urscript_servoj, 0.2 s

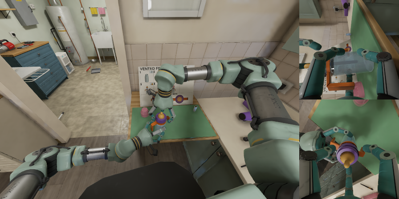R joints 100 41 -101 115 -114 100 -53, 443 -175 155, -1 1 -100, 9 -100 -1, 76, tips 0 -46 146, 40 23 146, -40 23 146. L joints 55 21 -100 108 -35 -28 135, 420 -173 72, 36 -93 -13, -51 -8 -86, 58, tips 0 31 144, 23 -8 144, -49 -27 146. Torso joints 406. Base. Camera 108 -22 594, 73 -19 -66, -25 -97 0
servoj([1.7538, 0.7094, -1.7591, 2.0087, -1.9971, 1.7376, -0.9176]) # right
rq_move(118) # right
set_thumb([0.000, -0.046, 0.146]) # right
set_index([0.040, 0.023, 0.146]) # right
set_middle([-0.040, 0.023, 0.146]) # right
servoj([0.9599, 0.3616, -1.7533, 1.8818, -0.6181, -0.4971, 2.3494]) # left
rq_move(151) # left
set_thumb([0.000, 0.031, 0.144]) # left
set_index([0.023, -0.008, 0.144]) # left
set_middle([-0.049, -0.027, 0.146]) # left
set_torso([0.406])
set_base([0.000, 0.000, 0.0000])

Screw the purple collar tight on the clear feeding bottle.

servoj([1.7995, 0.6998, -1.8285, 2.0026, -1.9458, 1.6702, -1.5240]) # right
rq_move(117) # right
set_index([0.041, 0.024, 0.147]) # right
set_middle([-0.039, 0.023, 0.146]) # right
servoj([0.9591, 0.3617, -1.7526, 1.8818, -0.6194, -0.4969, 2.3496]) # left
rq_move(178) # left
set_thumb([0.000, 0.026, 0.143]) # left
set_index([0.013, -0.008, 0.141]) # left
set_middle([-0.030, -0.016, 0.144]) # left
set_base([0.000, 0.000, 0.0004])
